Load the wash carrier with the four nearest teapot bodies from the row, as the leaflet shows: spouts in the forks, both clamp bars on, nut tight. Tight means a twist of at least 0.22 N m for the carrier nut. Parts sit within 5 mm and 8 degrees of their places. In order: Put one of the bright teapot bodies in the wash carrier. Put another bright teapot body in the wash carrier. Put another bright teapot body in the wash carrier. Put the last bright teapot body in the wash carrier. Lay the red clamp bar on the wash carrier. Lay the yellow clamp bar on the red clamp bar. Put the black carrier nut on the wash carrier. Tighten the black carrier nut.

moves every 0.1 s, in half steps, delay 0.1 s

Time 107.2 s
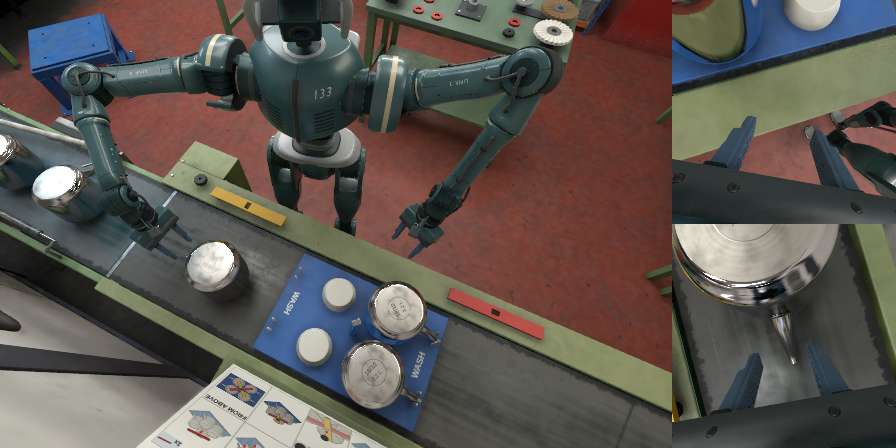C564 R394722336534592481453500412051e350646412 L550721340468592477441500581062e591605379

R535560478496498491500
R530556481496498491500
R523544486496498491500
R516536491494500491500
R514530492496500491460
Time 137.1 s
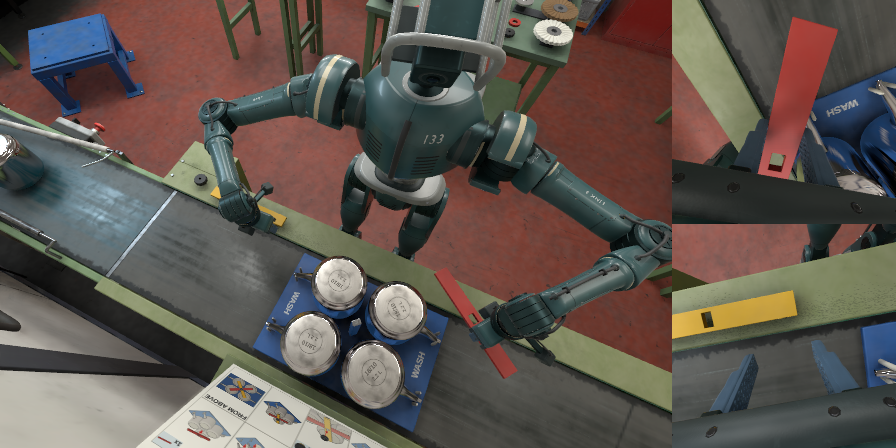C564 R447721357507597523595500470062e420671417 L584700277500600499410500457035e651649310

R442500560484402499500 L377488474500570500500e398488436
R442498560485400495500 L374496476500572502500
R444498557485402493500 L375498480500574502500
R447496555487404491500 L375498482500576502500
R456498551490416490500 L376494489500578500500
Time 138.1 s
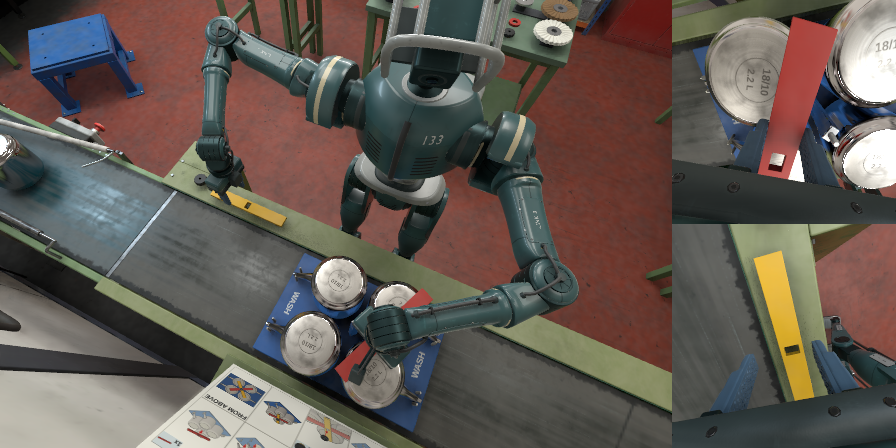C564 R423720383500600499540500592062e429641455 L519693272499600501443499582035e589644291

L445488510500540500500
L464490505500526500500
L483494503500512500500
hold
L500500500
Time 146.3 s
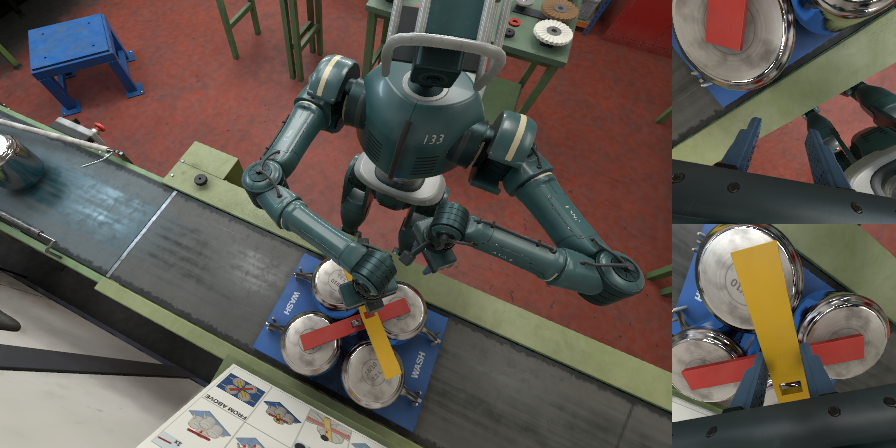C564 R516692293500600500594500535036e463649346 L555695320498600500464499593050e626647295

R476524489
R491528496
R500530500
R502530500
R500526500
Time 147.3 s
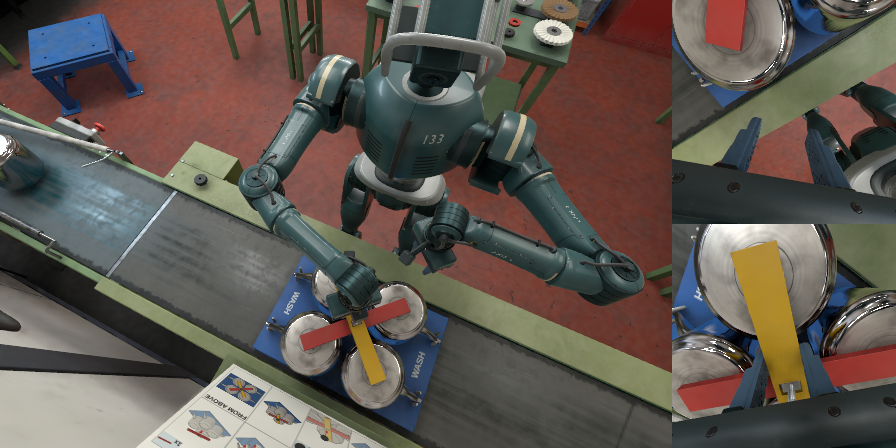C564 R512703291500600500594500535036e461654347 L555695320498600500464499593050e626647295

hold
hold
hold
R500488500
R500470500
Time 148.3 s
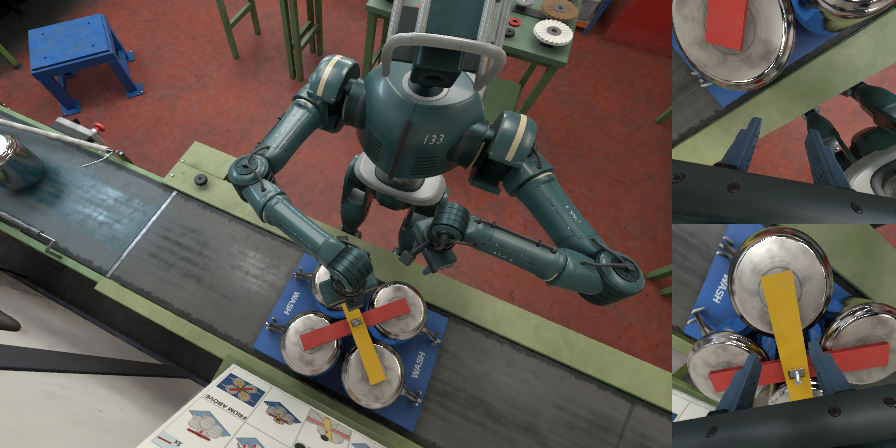C564 R504691298500600499592500540063e452649352 L555695320498600500464499593050e626647295

R404526588500482500500
R406526588502482500500
R405526590502484500500
R405526590502484500500
R406526588502482500500
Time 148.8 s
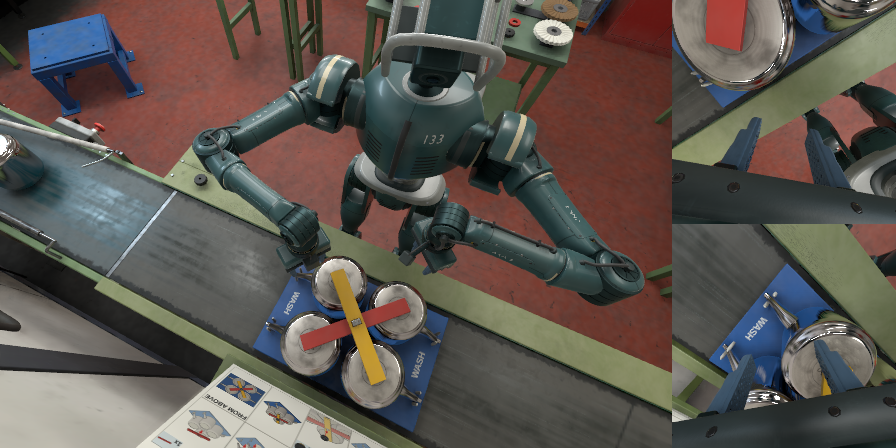C564 R480698321500600499585501553067e429654377 L555695320498600500464499593050e626647295

R406526588502482500500
R403526589502482500500
R406526588502482500500
R404526588502484500500
R406524588500484500500
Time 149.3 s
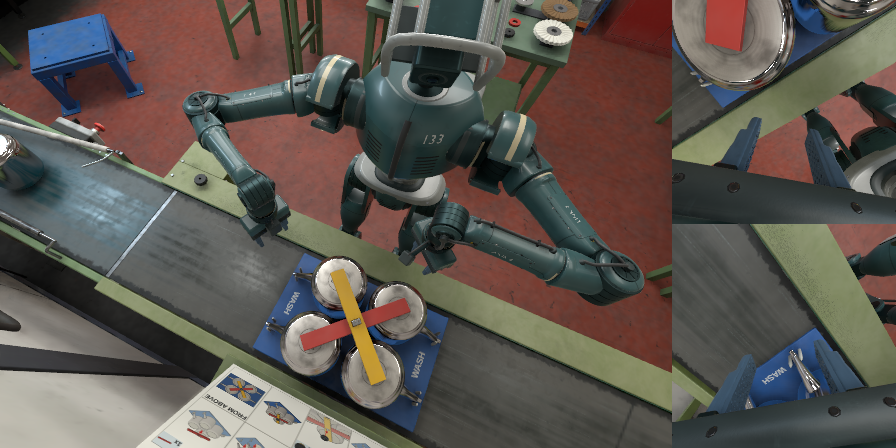C564 R458704342500600499576501565067e419656403 L555695320498600500464499593050e626647295

R406524588500482500500
R406524588502482500500
R406526588502482500500
R406524588500484500500
R406524588500484500500
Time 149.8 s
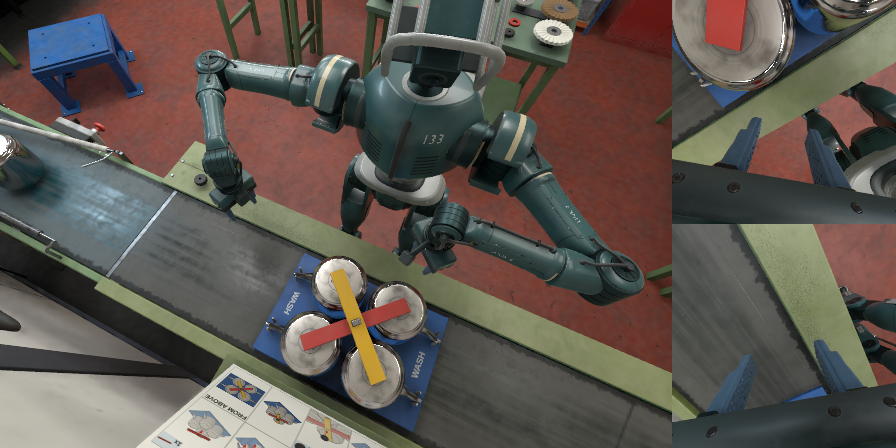C564 R433710365500600499565500576067e421653437 L555695320498600500464499593050e626647295

R406524588500482500500
R404524586502482502500
R404524586502482502500e531488559
R406524586500482500500
R409524584500482500500
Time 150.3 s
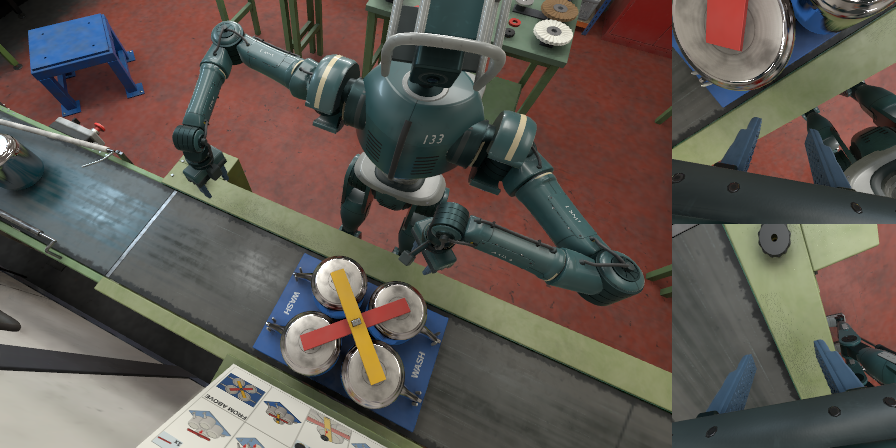C564 R406717390500600499551501586067e431647460 L555695320498600500464499593050e626647295

R416522580500484502500
R428518566500486502500
R446514549502490500500
R468508529502494500500
R488504512
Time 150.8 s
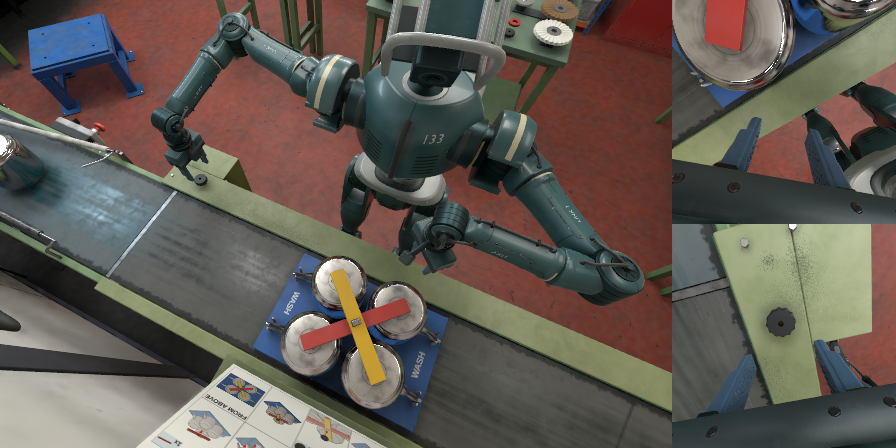C564 R390721405500600500542500591067e434645463 L555695320498600500464499593050e626647295

R497500504
hold
hold
R496520501
R492540500
R490556500
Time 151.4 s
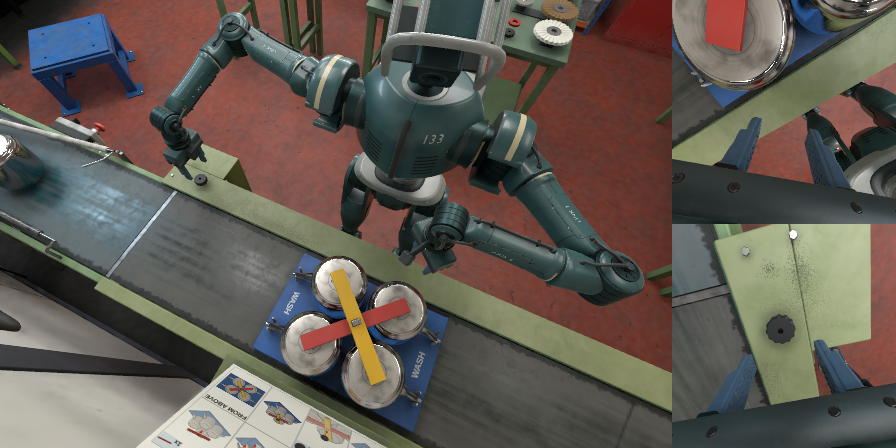C564 R389724406500600500542500591067e433646462 L555695320498600500464499593050e626647295

R487562502
R491558502
R494548501
R498538500
R500534500500500502460
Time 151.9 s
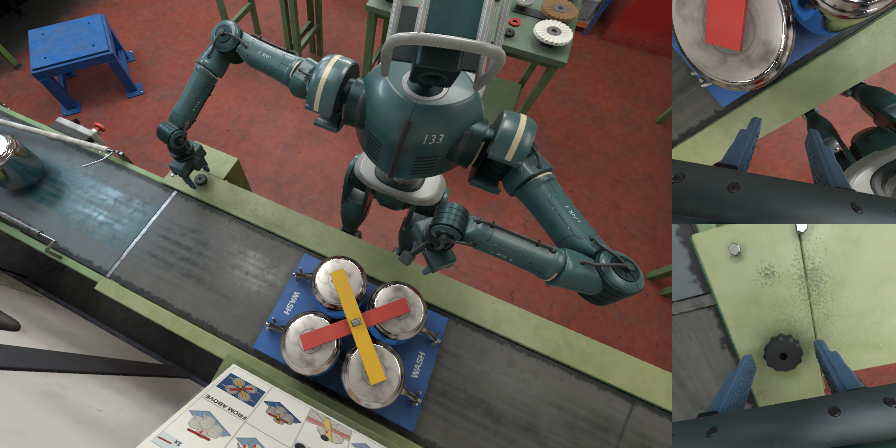C564 R387738407500600500541500591067e429648457 L555695320498600500464499593050e626647295

R500520500498500502460
R500508500500500500460
R496504497498500500460
R497504495498500500460
R498504500498500502490
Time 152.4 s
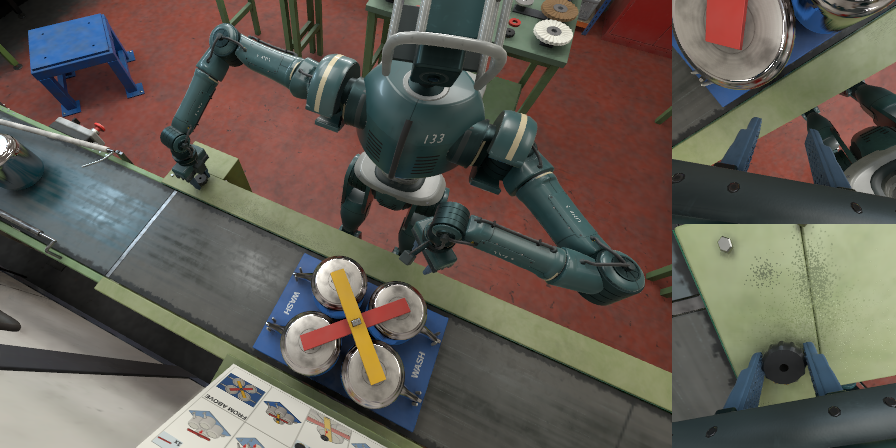C564 R387741407500600500541500591043e429648456 L555695320498600500464499593050e626647295

R498504500500500502490
R498504498500500500490
hold
hold
R500504500
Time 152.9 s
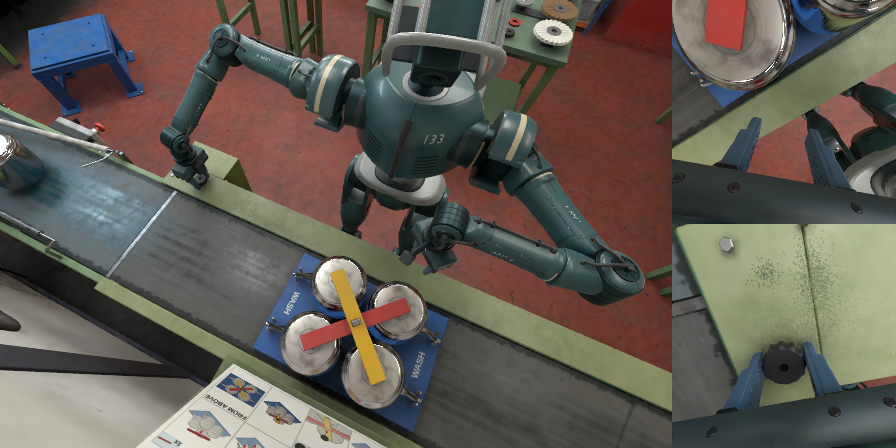C564 R387741407500600500542500591043e429648456 L555695320498600500464499593050e626647295

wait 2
R500484500
R500464498e511498518
R505442493500498500500e514498523
R514434480500494500500
R529434455500488500500
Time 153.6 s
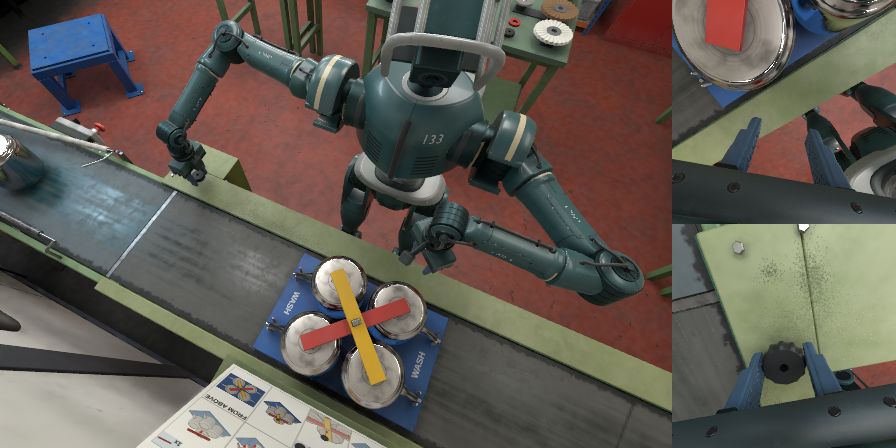C564 R387733406500600500541501591043e430648459 L555695320498600500464499593050e626647295

R546440429500482500500
R557438413500476500500
R560438408500474500500
R561438406500474500500
R560440408500476498500
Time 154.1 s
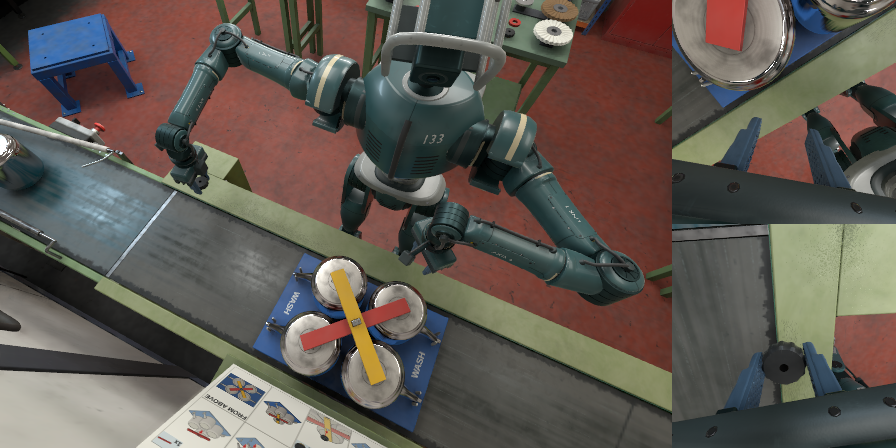C564 R402715383499600499521501598043e427649454 L555695320498600500464499593050e626647295

R560440408500476498500
R563442406500474500500
R567448405500472500500
R573456406500472500500
R577466405500470500500
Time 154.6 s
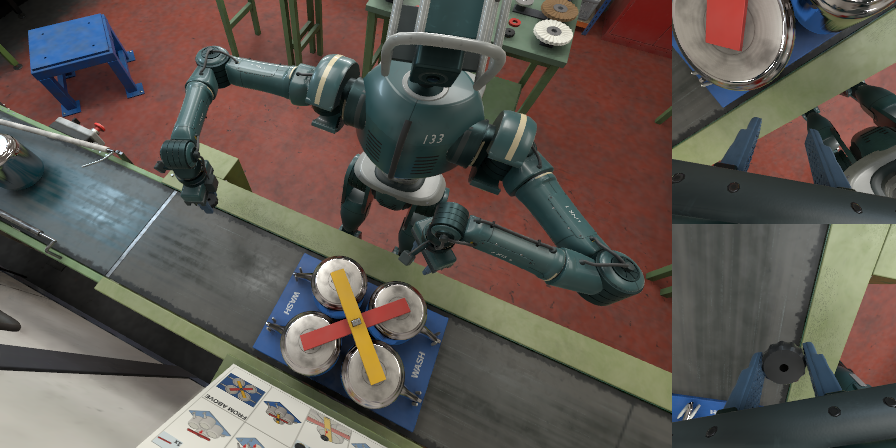C564 R419701359499600500497500600043e420652434 L555695320498600500464499593050e626647295

R581476406500470500500e485502397
R585486406500470500500e492498393
R587494407498470500500
R589500407498468498500
R589500409500468498500
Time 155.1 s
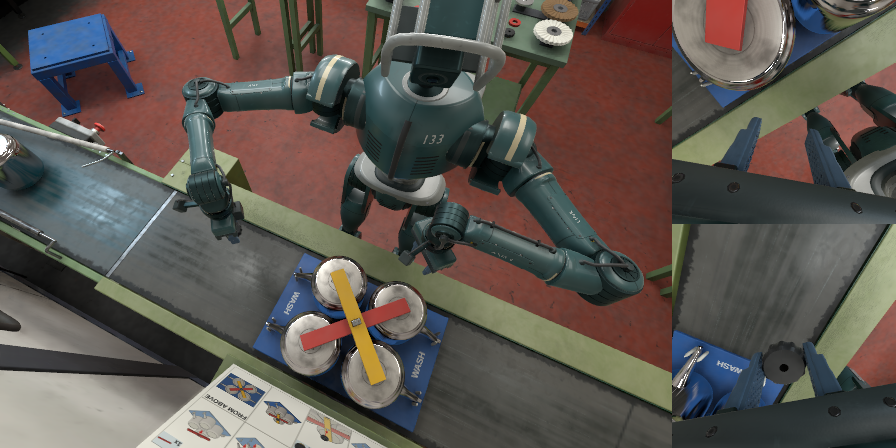C564 R441697334500600499470501595043e418653406 L555695320498600500464499593050e626647295

R589500409500468500500
R591498409498468502500
R593498410498466500500
R594496412498466500500
R597494417500468500500
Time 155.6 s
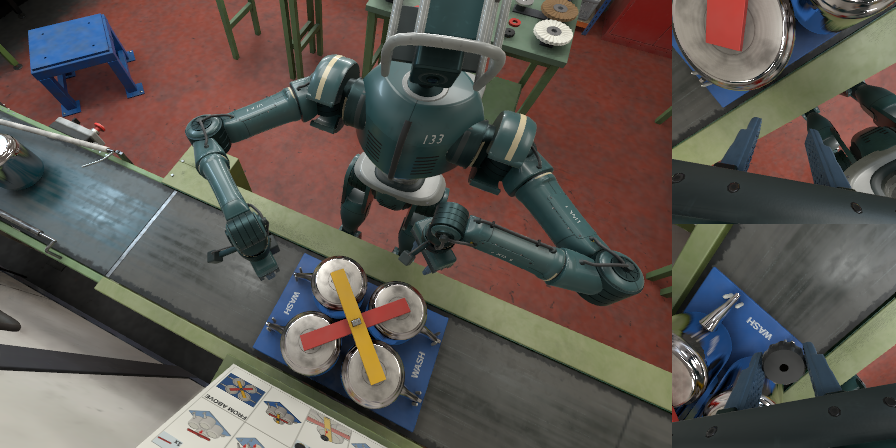C564 R462697313500600500445500584043e426654382 L555695320498600500464499593050e626647295

R599492421500468500500
R602490424498466500500
R603488428498466500500
R605486430498466500500
R605486432498468500500
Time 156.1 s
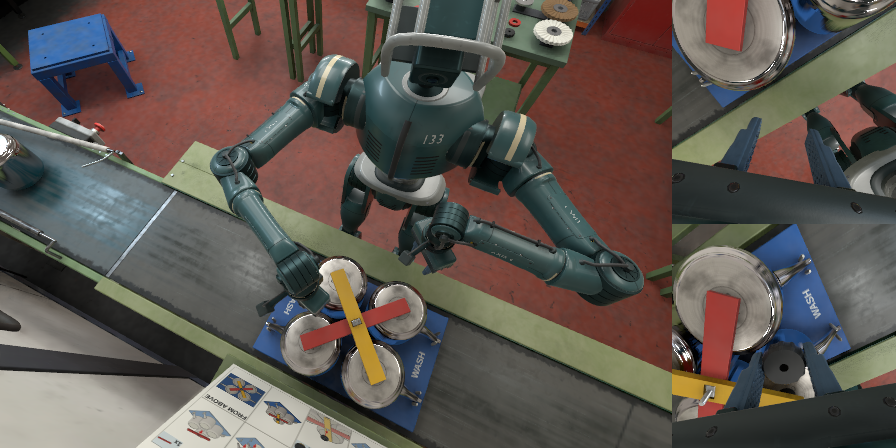C564 R491694291500600500421500561043e450651353 L555695320498600500464499593050e626647295

R598486437498470500500
R586488445498472500500
R565490457498478500500
R544492470498486500500
R521496484500494500500
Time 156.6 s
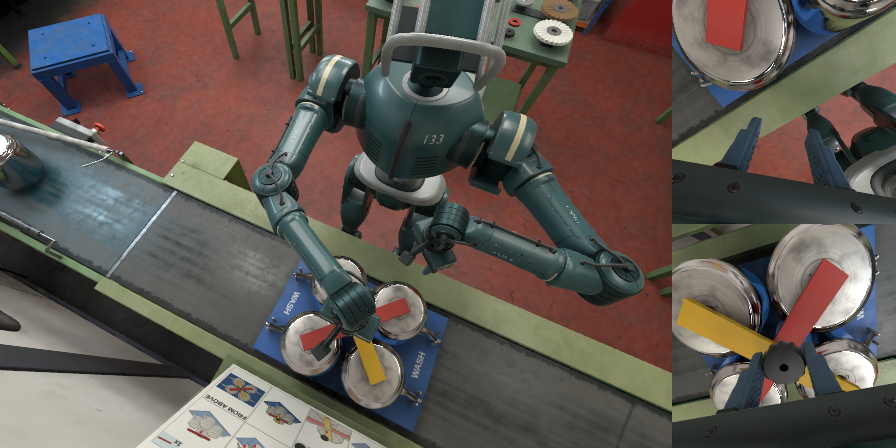C564 R510691279500600500410500543043e470648343 L555695320498600500464499593050e626647295

R507500495500498500500
hold
hold
R505502515
R513506529
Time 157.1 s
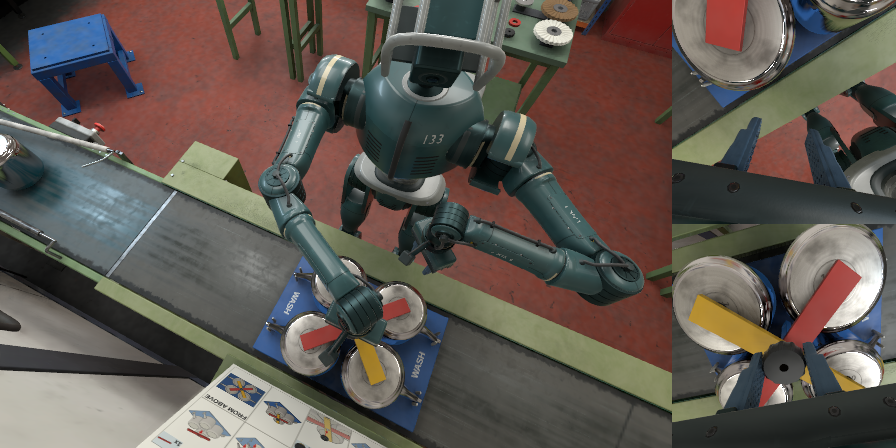C564 R512691279500600499409500542043e473647342 L555695320498600500464499593050e626647295

R514510531
R512512525
R506512513
R502510502
R498508498
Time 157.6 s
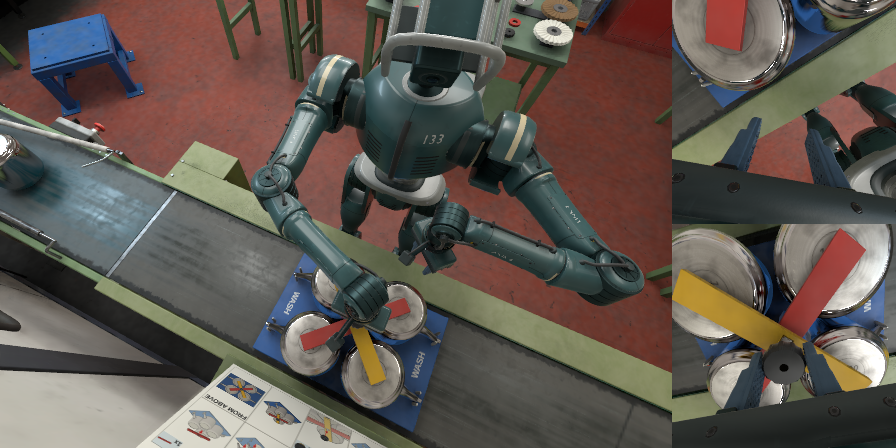C564 R515694284500600499409500542043e469649343 L555695320498600500464499593050e626647295

R499508496
R500508500
R500506500
hold
hold
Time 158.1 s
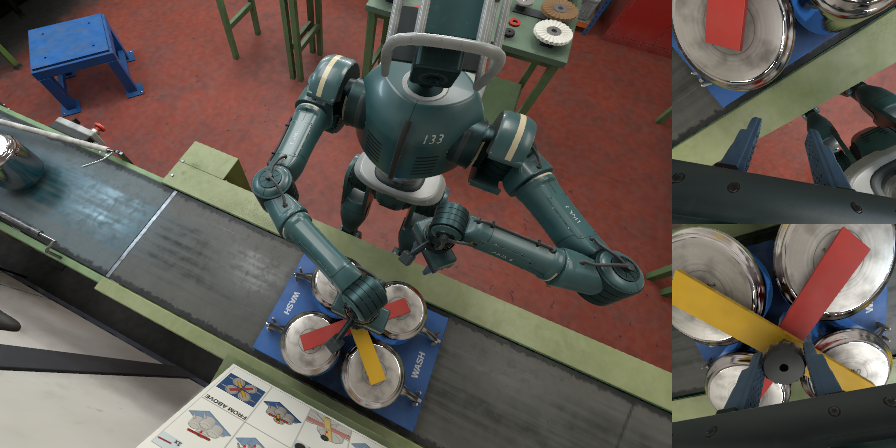C564 R515696283500600499409500542043e469650343 L555695320498600500464499593050e626647295

R502500502
hold
R500500500
R500502500
R500512500
R500520500500508500500
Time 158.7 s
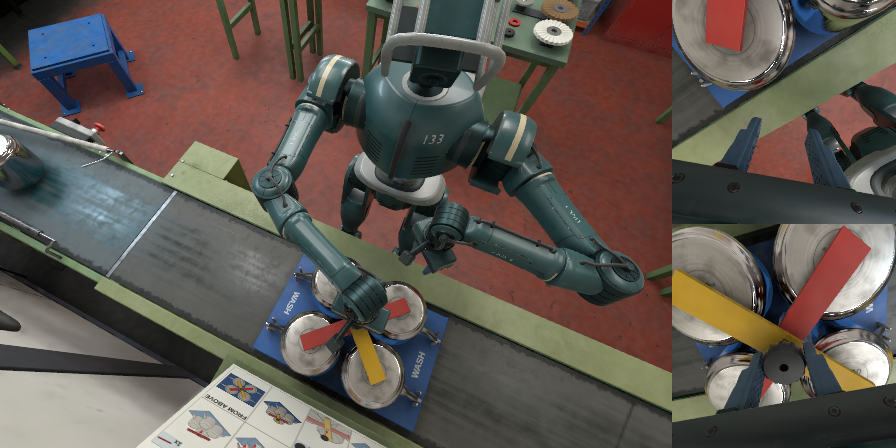C564 R515696284500600499409500542043e469651343 L555695320498600500464499593050e626647295

R500516500500550500500
R500506500500594500500
R500506500500618500500
R500506500500622500500
R500506500500624500500
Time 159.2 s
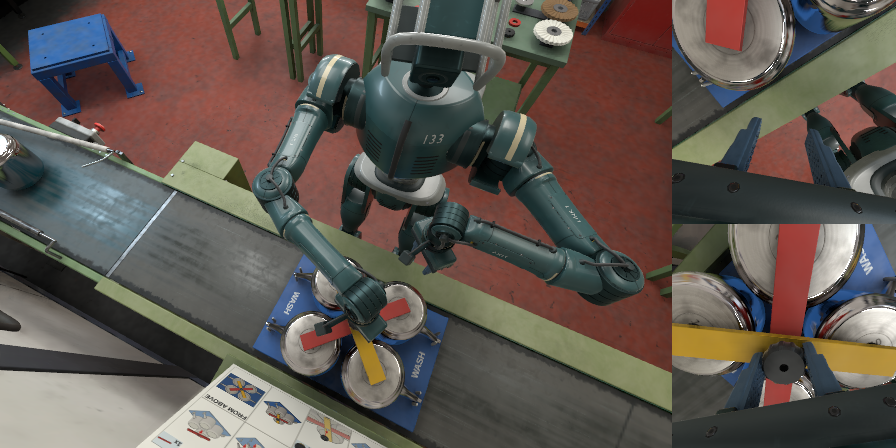C564 R515698283500600500454500589043e469652343 L555695320498600500464499593050e626647295

R500506500500624500500
R500506500500626500500
R500506500500626500500
R500506500500624500500
R500506500500626500500
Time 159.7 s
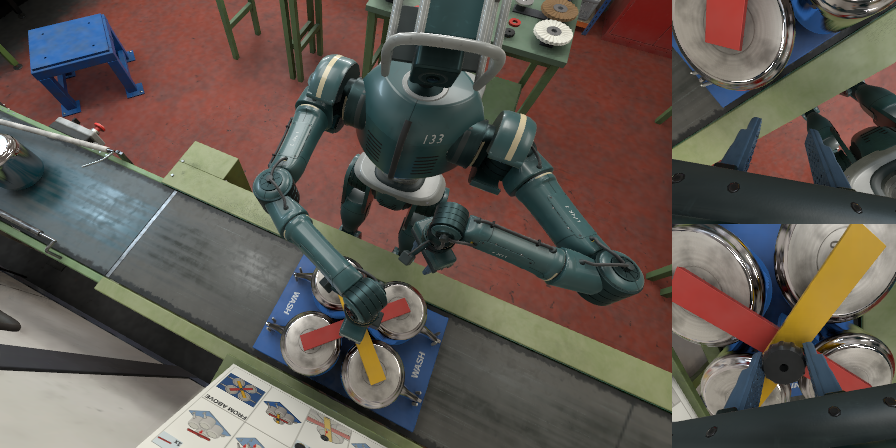C564 R515698284500600500559500581043e470652343 L555695320498600500464499593050e626647295

R500506500500626500500
R500506500500626500500
R500506500500624500500
R500506500500624500500
R500506500500626500500e500516502
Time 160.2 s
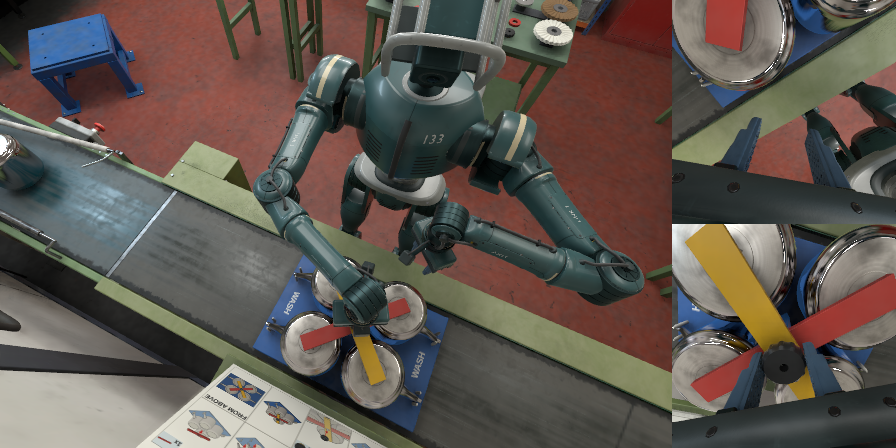C564 R515698284500600500600500494043e470653343 L555695320498600500464499593050e626647295

R500506500500626500500
R500506500500626500500
R500506500500626500500
R500506500500626500500
R500506500500624500500
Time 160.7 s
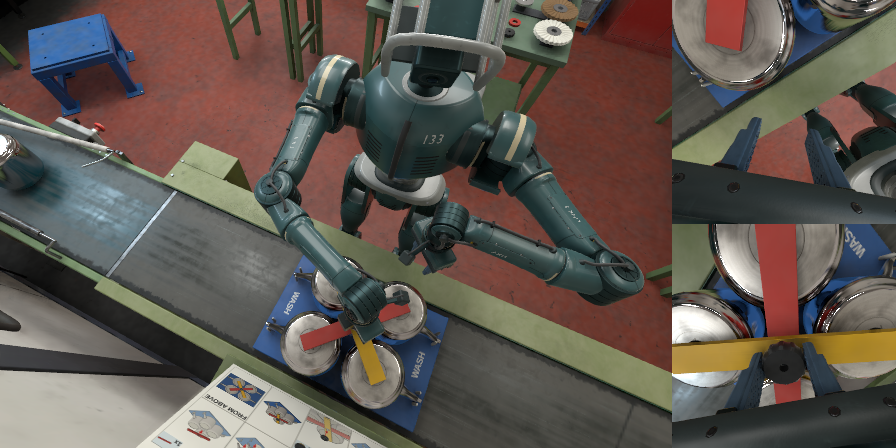C564 R515698284500600500539500408043e470655343 L555695320498600500464499593050e626647295

R500506500500624500500
R500506500500618500500
R500506500500576500500
hold
R500506500500506500500
